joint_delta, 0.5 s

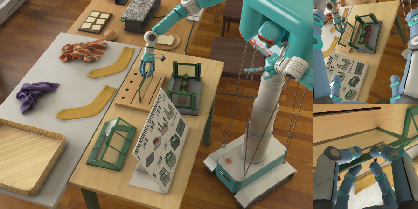R joints 32 52 -44 54 105 -43 -14, 545 -441 128, 45 40 -80, 89 -21 39, 21, tips 0 -17 123, 17 0 123, 0 18 123, -18 0 123. L joints 39 67 -21 129 -56 64 -119, 314 145 518, -11 -85 -51, -99 5 13, 126, tips 0 73 123, 73 0 123, 0 -73 123, -73 0 123. Torso joints 664. Base. Camera 1306 933 1564, -35 -58 -73, -84 54 -3

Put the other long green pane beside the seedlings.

R508473504459502499474479t500509500i489500500m500490500r510500500 L500500500500500500500500 B500500500
